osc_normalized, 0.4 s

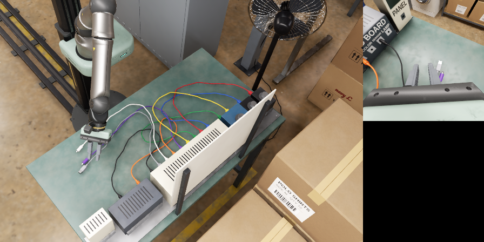R 563 -359 1000, 40 -54 -74, -80 -59 -1, 22. Camera 1180 -584 2336, -33 39 -86, 68 73 7

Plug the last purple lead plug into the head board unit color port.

[-0.304, -0.006, -0.123, 0.002, 0.002, -0.513, 0.61]
